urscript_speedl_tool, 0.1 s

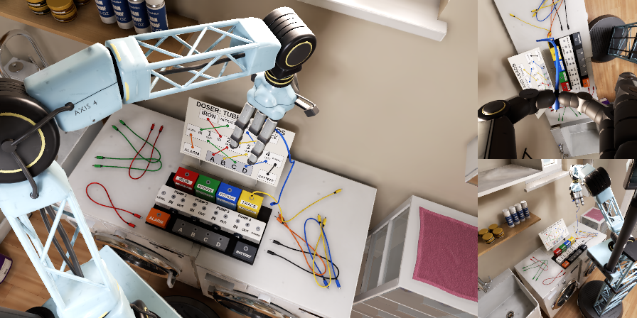R 111 745 503, 1 100 1, -65 1 -76, 3, tips 0 -15 159, 30 102 174, 0 11 161, -30 95 176. Base. Camera 1401, 4 88 48, 100 -5 0

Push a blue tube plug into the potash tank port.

speedl(in_tool([0.000, 0.000, 0.000, 0.01, 0.04, -0.01]), a=5)
rq_move(255)
set_thumb([0.000, 0.000, 0.000])
set_index([0.000, 0.000, 0.000])
set_middle([0.000, 0.000, 0.000])
set_ring([0.000, 0.000, 0.000])
set_base([0.000, 0.000, 0.00])
